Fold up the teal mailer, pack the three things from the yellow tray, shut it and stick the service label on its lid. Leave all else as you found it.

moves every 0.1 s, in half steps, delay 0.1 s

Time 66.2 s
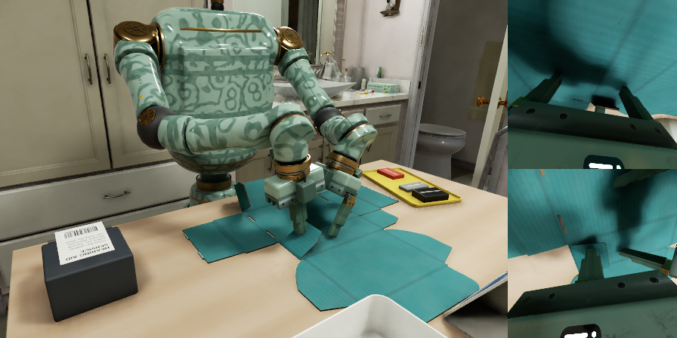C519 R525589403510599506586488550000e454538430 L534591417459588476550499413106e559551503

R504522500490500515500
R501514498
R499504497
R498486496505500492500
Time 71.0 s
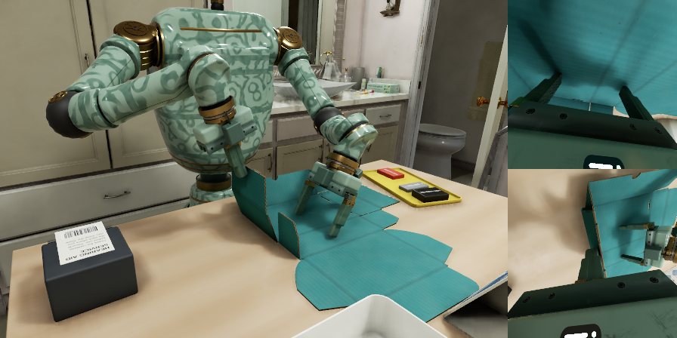C519 R499561417520597512584476549000e419527417 L534591418459588476549499413107e559551503

R536500518488502519500
R483504489502502497500
R436508462510500480500
R408520447513500475500e381538527
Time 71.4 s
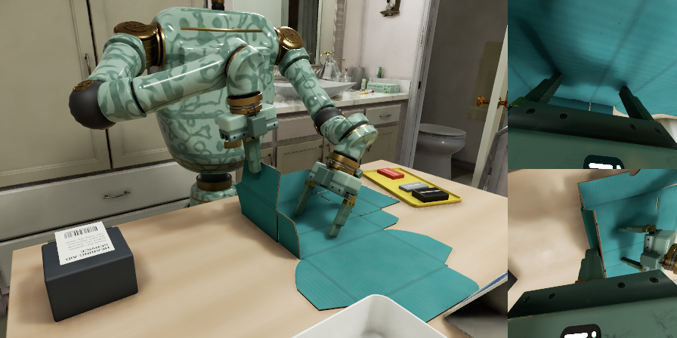C519 R498561416518598510585479549000e419526417 L534591418459588476549499413107e559551503

R405530445512500481500e391534535
R418536451506500490500
R429530458
R445502468
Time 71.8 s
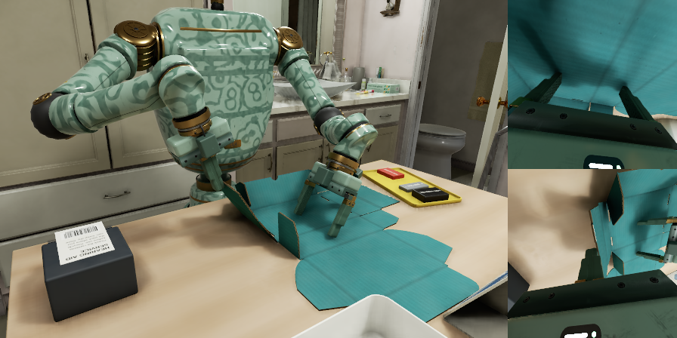C519 R480567406527595515582469548000e400531423 L534591418459588476549499413107e559551503

R461474476
R481474486
hold
hold
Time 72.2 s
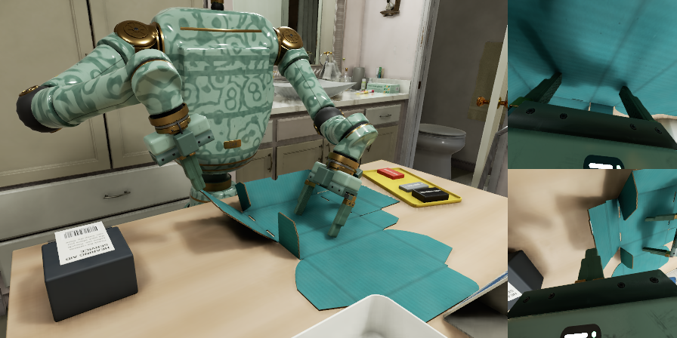C519 R475563403527595515582469548000e396528423 L534591418459588476549499413107e559551503

hold
R516488505494484501511 L497500501
R535474512488464504535 L497478501
R559458523480440506500 L498446499
R574450532475422503520e589488471 L503428507500500500485
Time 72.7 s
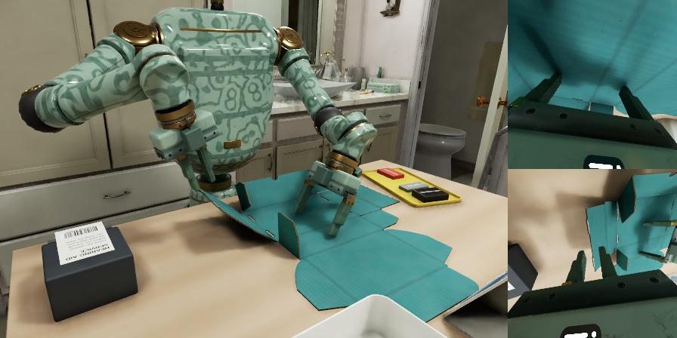C519 R482559405521597513569475568035e404526419 L534586417460588477550500413107e561550502

R579464540473412495500e585508485 L510442532502500497500
R575488542476408485517e572532502 L520468562504500493474
R567508544482408477500e557554519 L530478592505500492500
R566516546485408472515e552566530 L536474612507500488474
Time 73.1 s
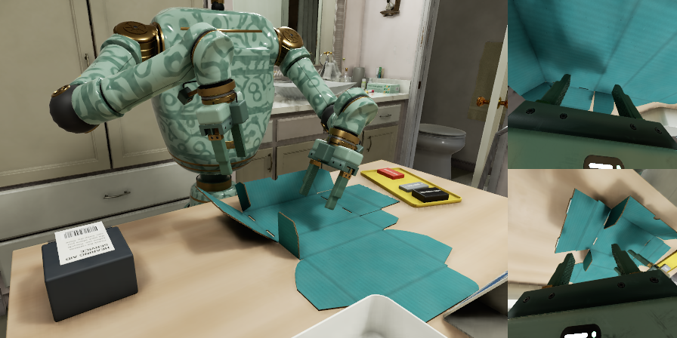C519 R496554413521597510518486597072e420531418 L537577426463590478550499413066e569549509

R566524546485414472500e554570538 L539474623510500487500
R567532547487422475509e560566544 L540474624510502487474
R574546548490444482500e568562550 L540474624509502489500
R581562548495468490500e571558556 L537476622509500489485
